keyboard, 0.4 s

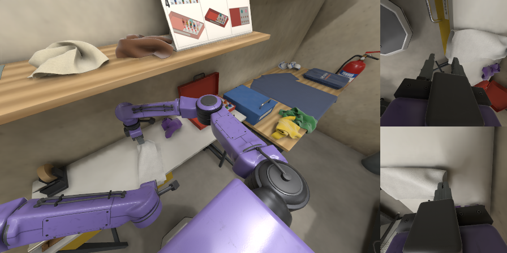R -261 555 394, 0 100 0, -44 0 90, 2. L -148 569 150, -14 91 39, -25 -41 87, 44. Base. Head -38 48. Camera 617, 0 74 67, 100 0 0

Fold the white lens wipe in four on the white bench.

R> a5 w4 q1 x2 L> d1 r6 w11 k6 e12 l1 x2
